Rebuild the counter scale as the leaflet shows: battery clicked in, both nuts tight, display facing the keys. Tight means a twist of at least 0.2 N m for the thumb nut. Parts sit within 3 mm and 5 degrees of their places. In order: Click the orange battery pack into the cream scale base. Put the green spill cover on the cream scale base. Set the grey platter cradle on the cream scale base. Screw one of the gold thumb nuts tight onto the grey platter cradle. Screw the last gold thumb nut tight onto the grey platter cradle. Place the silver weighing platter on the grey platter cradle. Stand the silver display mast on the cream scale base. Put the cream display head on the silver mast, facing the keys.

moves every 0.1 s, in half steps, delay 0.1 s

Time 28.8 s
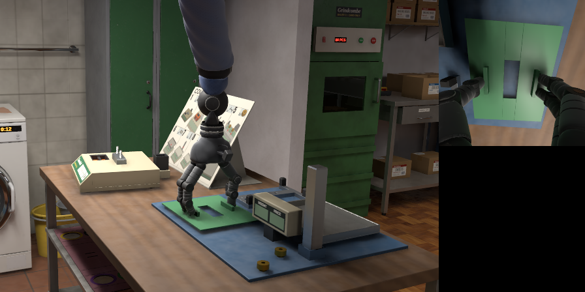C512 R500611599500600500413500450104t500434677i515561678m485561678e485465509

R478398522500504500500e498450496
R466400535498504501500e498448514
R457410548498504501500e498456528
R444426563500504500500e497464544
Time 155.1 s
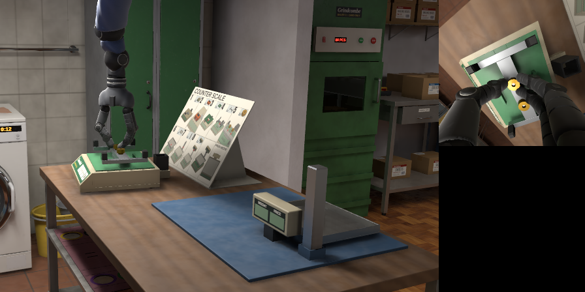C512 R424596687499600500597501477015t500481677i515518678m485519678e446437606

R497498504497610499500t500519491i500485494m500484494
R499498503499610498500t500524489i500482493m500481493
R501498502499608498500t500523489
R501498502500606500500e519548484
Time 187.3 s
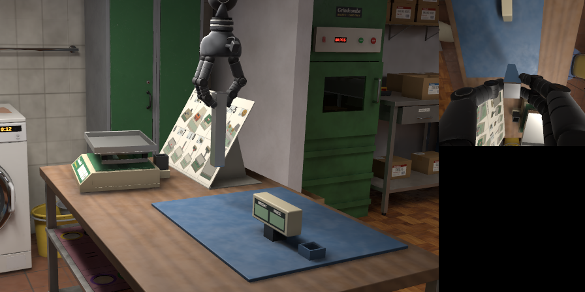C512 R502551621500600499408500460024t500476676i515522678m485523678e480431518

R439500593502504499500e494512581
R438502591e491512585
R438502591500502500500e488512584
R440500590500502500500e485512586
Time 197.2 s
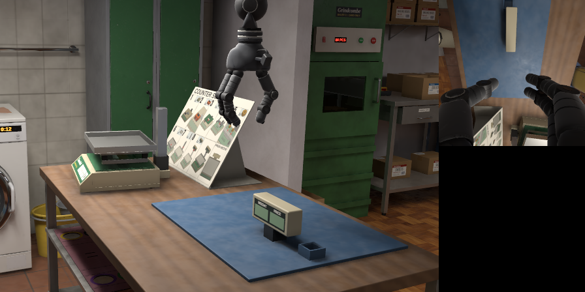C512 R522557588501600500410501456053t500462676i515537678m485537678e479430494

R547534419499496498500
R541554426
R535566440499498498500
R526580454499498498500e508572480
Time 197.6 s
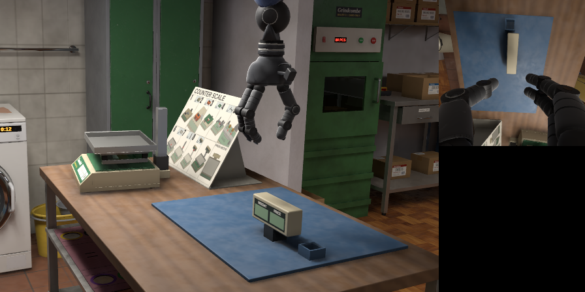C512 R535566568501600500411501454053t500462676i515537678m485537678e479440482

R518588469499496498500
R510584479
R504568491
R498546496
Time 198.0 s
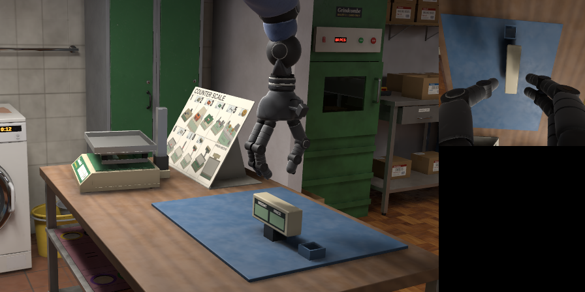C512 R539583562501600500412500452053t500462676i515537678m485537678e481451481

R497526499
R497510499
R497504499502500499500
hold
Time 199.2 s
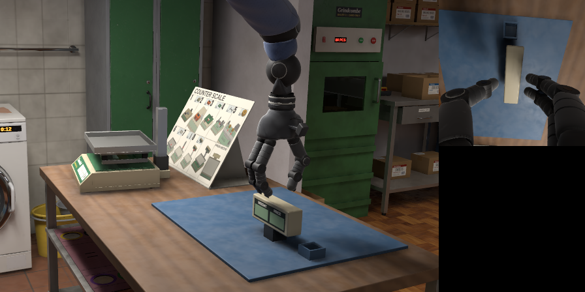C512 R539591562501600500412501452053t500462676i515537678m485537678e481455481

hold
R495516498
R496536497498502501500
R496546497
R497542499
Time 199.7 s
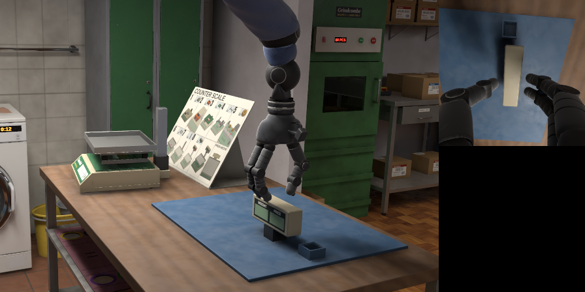C512 R539596561501600500412500453053t500462676i515537678m485537678e482459483

R495532498
R496518500e503512514
R496508502
R496502502
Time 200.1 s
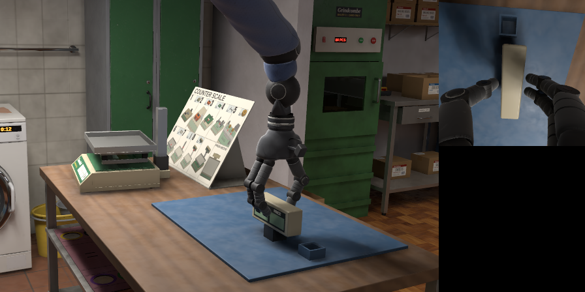C512 R539603561500600499412500453053t500462676i515537678m485537678e482461484

R498498501
hold
hold
hold
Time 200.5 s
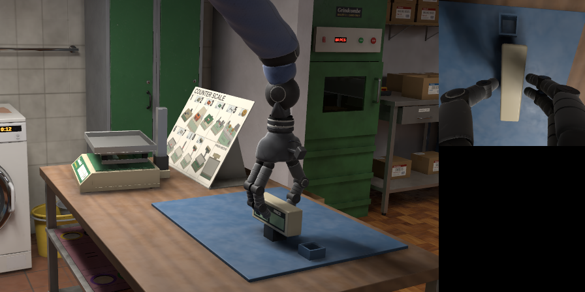C512 R539604561501600500412500453053t500462676i515537678m485537678e482462485

Rt500504500i500495500m500495500
R496498502
Rt500504500i500495500
Rt500504500i500495500m500496500
R497494499t500504500i500495500m500496500
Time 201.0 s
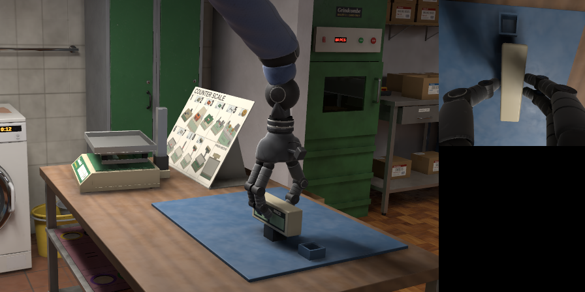C512 R539604561501600500412500453042t500466676i515531678m485532678e482462485

Rt500504500i500495500m500496500
Rt500504500i500499500m500496500
Rt500499500m500501500
Rt500508498i500493498m500494498
Rt500517494i500485495m500487496
Rt500524491i500480493m500481494
R496496502i500481494
hold
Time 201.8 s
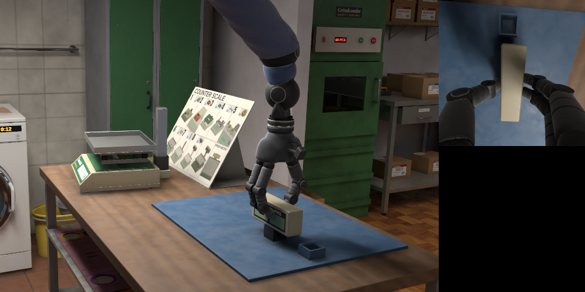C512 R539604561501600500412500453034t500471676i515527677m485527677e482462485

hold
R498488501
R497478499
R496464500
R496454504
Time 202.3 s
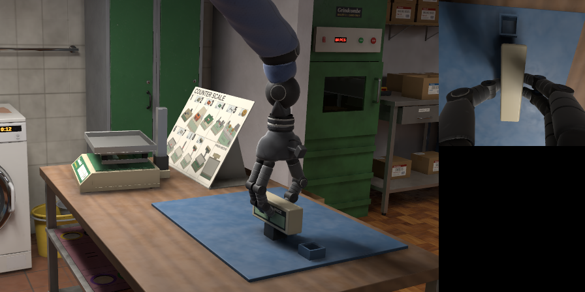C512 R539602561501600500412500453034t500471676i515527678m485527677e482460483

R487452518
R474452538
R461456562
R452460578500502500500e508488547
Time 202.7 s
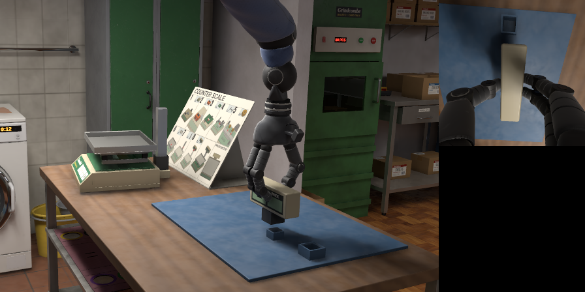C512 R536592566501600500412501453034t500471676i515527678m485527677e482456485

R445462588500504500500e508488552
R445460588e507486555
R444460586501504502500e506486557
R443460584
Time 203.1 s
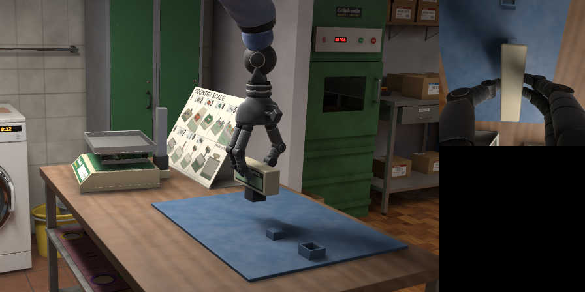C512 R525585585501600500411501455034t500471676i515527678m485527677e483451496

R445462583498502501500
R444460586500502500500
R445460588500504500500
R446460585e500488567
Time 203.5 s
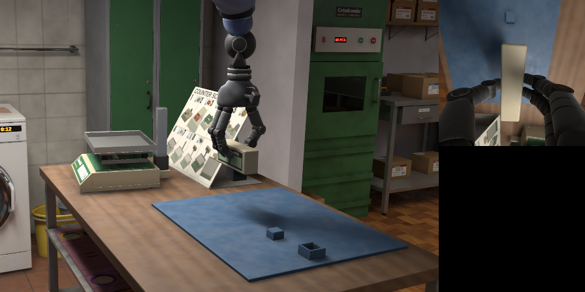C512 R515578601501600500410501456034t500471676i515527678m485527677e484449505

R444462586501502502500e498486572
R444460586501504502500e496486569
R444460586
R443462584500502500500
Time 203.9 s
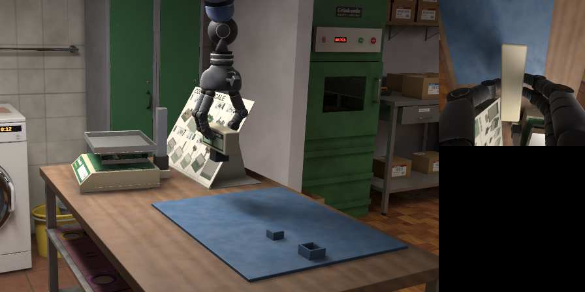C512 R503571619500600500409500459034t500471676i515527678m485527677e483445519

R444462586500502500500
R444462586500504500500
R444462586e484482580
R444462586500502500500e474456587
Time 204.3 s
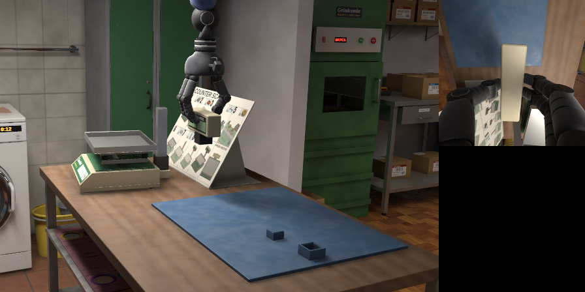C512 R491562639500600500408500461034t500471676i515527678m485527677e480442539

R444460586500502500500e470458588
R443458584500504500500e472478583
R443462584e473488576
R446460585502502499500e470490580
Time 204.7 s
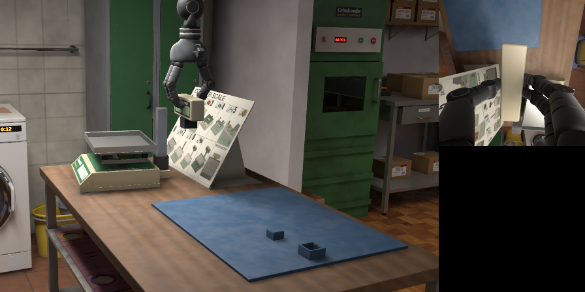C512 R479555658500600499407500463034t500471676i515527678m485527677e474434556

R444460586502502499500e461474584
R443462584500504500500e451462587
R443462584500504500500e452472584
R446464580e457488575
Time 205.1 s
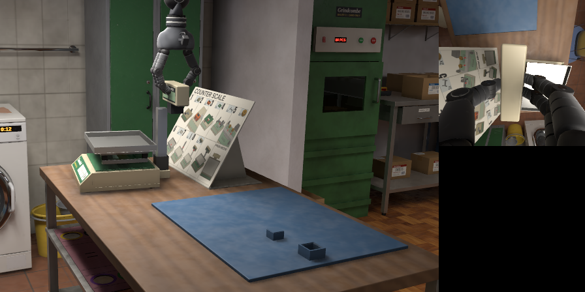C512 R468548676500600499406500465034t500471676i515527678m485527677e465427574

R454474570502502499500
R463484556
R477494534
R487506515
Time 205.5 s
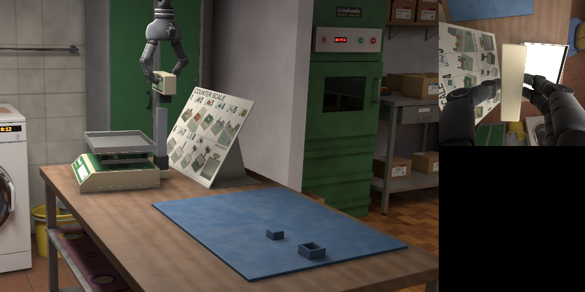C512 R460543689500600500406500466034t500471676i515527678m485527677e459427583

R493508504
hold
R496498500
hold
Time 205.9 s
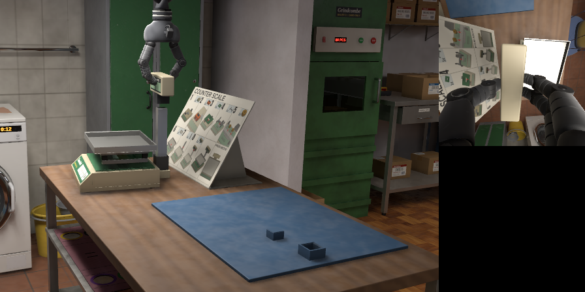C512 R459545691501600500406500466034t500471676i515527678m485527677e459428585

hold
hold
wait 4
R496498500
hold
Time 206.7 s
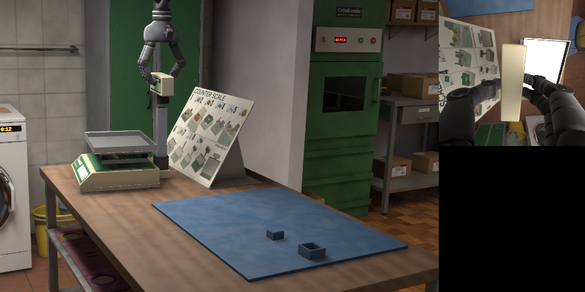C512 R458545691501600500406500466034t500471676i515527678m485527677e459428585

hold
hold
R498498501
R501502502498500501500
R504506503
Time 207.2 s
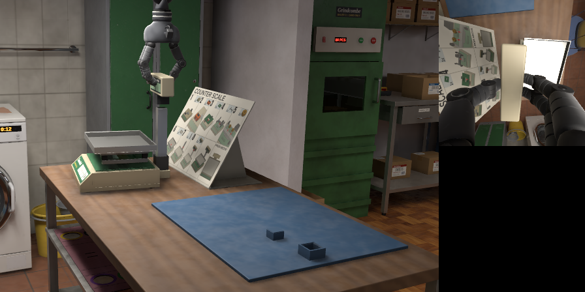C512 R459546691500600500406500466034t500471676i515527678m485527677e459428585

R504506503501502502500
R504504503501502502500
R500504500
R496506500
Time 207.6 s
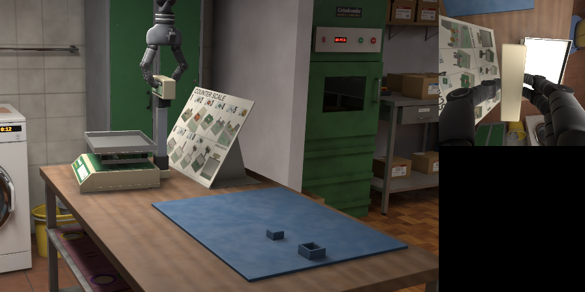C512 R460548691499600500406499467034t500471676i515527678m485527677e459430586

R496508500
R496508502
R496508502
R496512500
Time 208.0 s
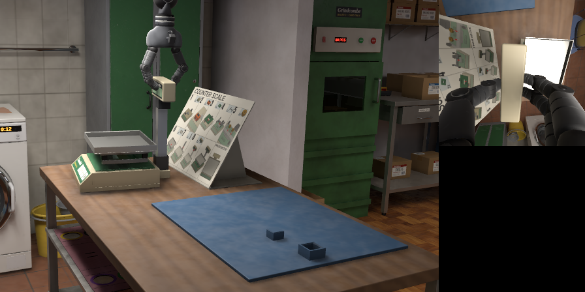C512 R460549691499600500406499467034t500471675i515527678m485527677e459431586

R498496501
hold
hold
hold
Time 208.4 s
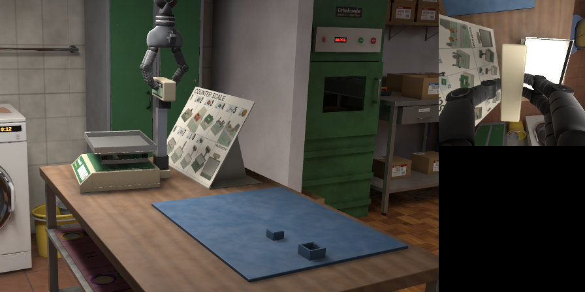C512 R460549691499600500406499467034t500471675i515527678m485528677e459431586

R495498498
hold
hold
R496502500
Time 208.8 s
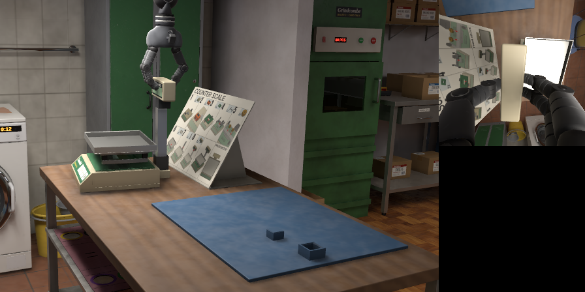C512 R460549691499600500406499467034t500471675i515527678m485528677e459431586

hold
R496502502
R498504501
hold
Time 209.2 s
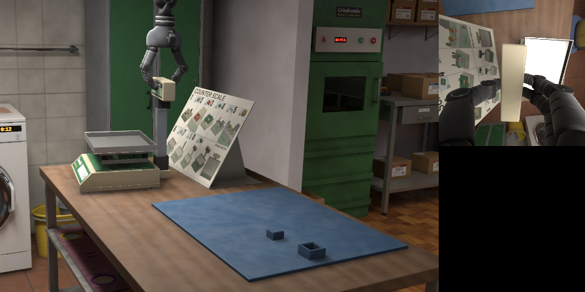C512 R460549691499600500406499467034t500471675i515527677m485527677e459431586

hold
hold
R496496500
R496492500
R496490500
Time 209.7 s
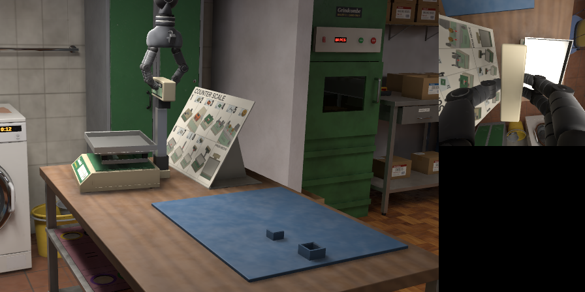C512 R460549691499600499406498467034t500471675i515527678m485528677e459431586

R497488499
hold
hold
hold
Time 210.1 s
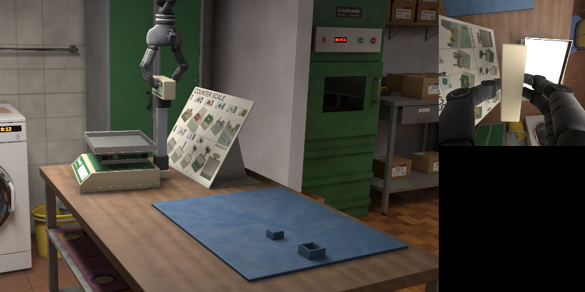C512 R460548691499600500406499467034t500471675i515527678m485528677e459431585

hold
R495498503
R492496502
R491496500
R491496500498498501500
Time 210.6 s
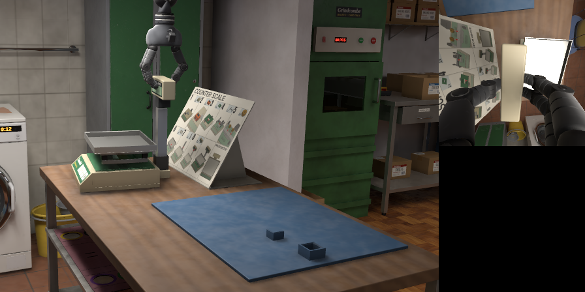C512 R459548691499600500406499467034t500471675i515527678m485528677e459431585

R492500502
R494504501
R496506500
R497508499
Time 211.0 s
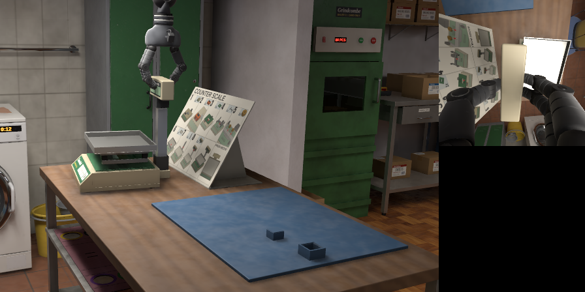C512 R459549691498600499406498466034t500471675i515527678m485528677e459431586

R497508499
R497508499
R496508502
R496508502
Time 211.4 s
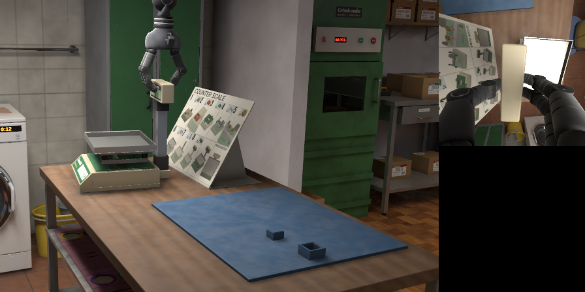C512 R459551691498600499406498466034t500471675i515527678m485528677e459433586

R496506500
R496506500
R496506500
R496508502
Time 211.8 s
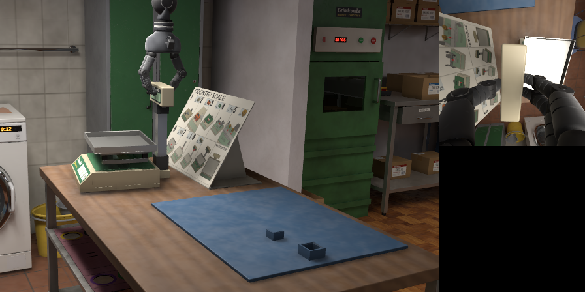C512 R459554691498600499406498466034t500471675i515527678m485528677e459435587

R496508502
R496508500
R496508500
R497508499
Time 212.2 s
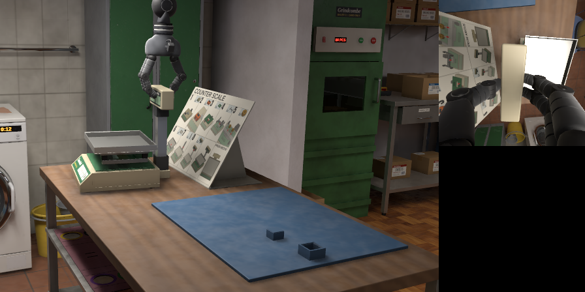C512 R459556691498600499406498466034t500471675i515527678m485528677e460436587

R497506499
hold
R496496502
hold
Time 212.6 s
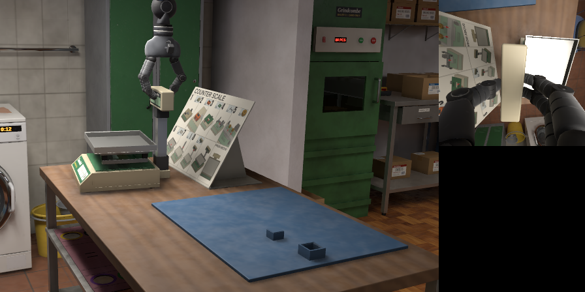C512 R459556691499600499406498466034t500471675i515527678m485528677e460436587

hold
hold
hold
hold
R497500499t500511497i500490498m500491498
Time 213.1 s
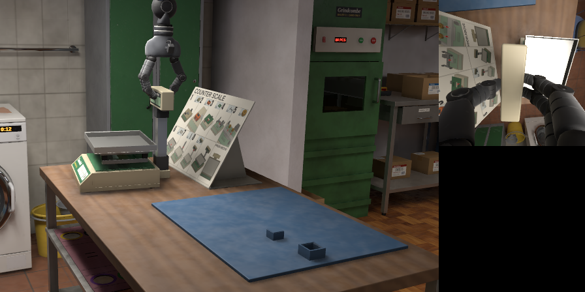C512 R459556691498600499406498466034t500471675i515527678m485528677e460436587

Rt500501500i500499500m500499500
Rt500498500i500501500m500501500
R496498500t500498500i500503500m500503500
R496492500t500497500i500503500m500503500
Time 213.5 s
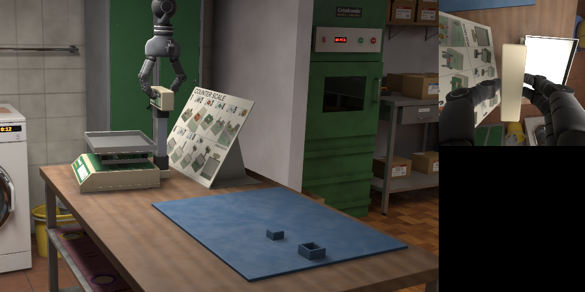C512 R459556691498600499406498466038t500469676i515529678m485529678e460436587

R496484502t500492500i500509500m500508500
R496472502t500483501i500516500m500516500
R496460500t500483501i500518500m500517500
R492450497m500513500
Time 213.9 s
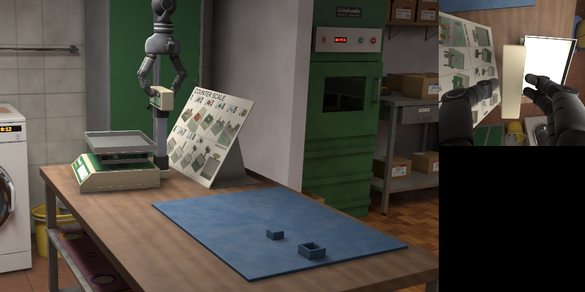C512 R459552691498600499406498466062t500456676i515541678m485541678e459433586

R484444495e486452498
R458442487t500498500e480436496
R434446479e488448488
R417462472e498472483
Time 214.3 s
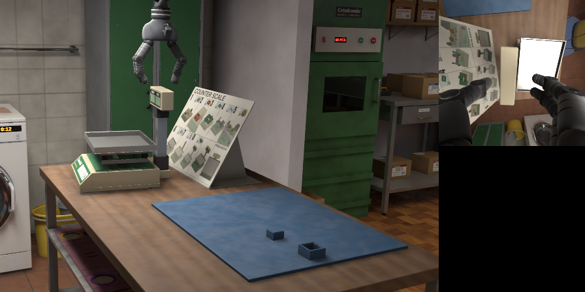C512 R453541689499600499406498466079t500449677i515550678m485550678e457421584

R411480468e504488485
R411490468e503494492
R414494471
R428494477
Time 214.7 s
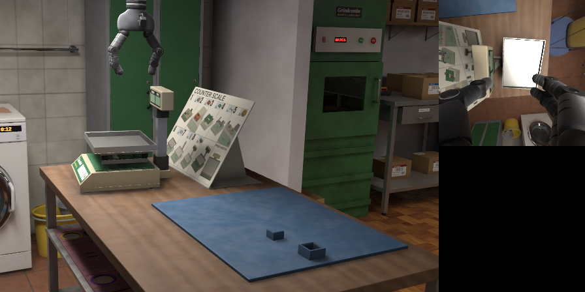C512 R437537683499600499406499466079t500448677i515550678m485550678e457418581

R439494481
R460496486
R475496495
R487498497
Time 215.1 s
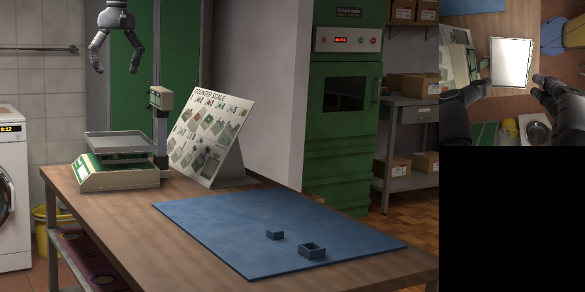C512 R424536679499600499406499466079t500448677i515550678m485550678e458418580

R493498499
hold
R496498500
hold
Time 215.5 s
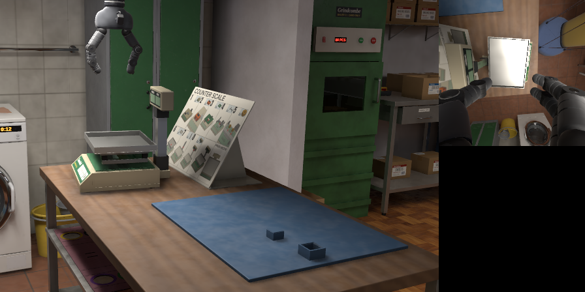C512 R424536678498600499406498466079t500448677i515550678m485550678e458418580

hold
hold
hold
hold
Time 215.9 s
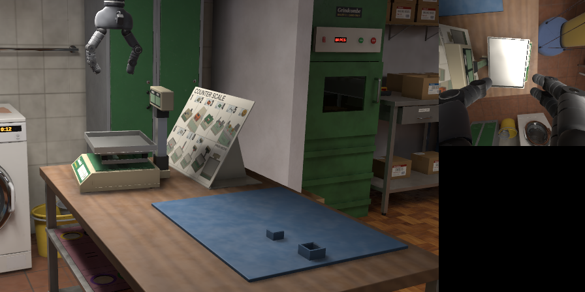C512 R423536678498600499406498466079t500448677i515550678m485550678e458418580

hold
hold
hold
hold
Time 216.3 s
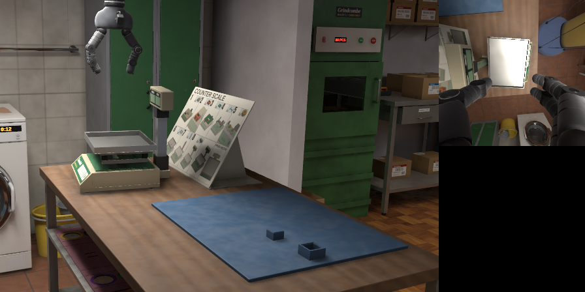C512 R423536678498600499406498466079t500448677i515550678m485550678e458418580

done
